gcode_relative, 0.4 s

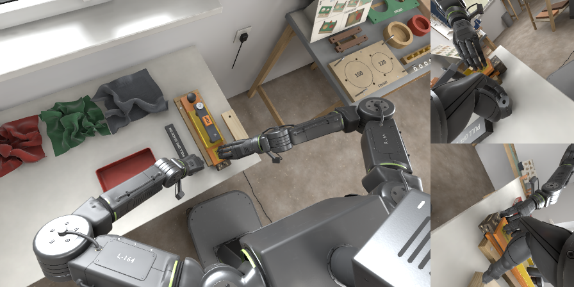R 369 -21 53, 39 8 -92, -13 99 3, 81, tips 13 -10 103, 18 91 103, 4 89 105, -11 90 102, -24 88 86. L 353 138 12, 0 0 -100, -13 99 0, 18, tips 12 -25 104, 18 -57 105, 3 -54 105, -11 -50 102, -23 -52 92. Base. Camera 244 231 866, 20 -23 -95, -36 -92 15

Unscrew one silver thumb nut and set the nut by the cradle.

T2 G91 G1 X0.0 Y0.0 Z0.0 A0.0 B0.0 C0.0 S24.4
T2 M100 (thumb) -1.4 9.8 1.7
T2 M100 (index) 0.5 -8.9 1.4
T2 M100 (middle) -0.4 -6.0 0.9
T2 M100 (ring) 0.0 -2.2 0.0
T2 M100 (little) 0.1 -3.1 0.0
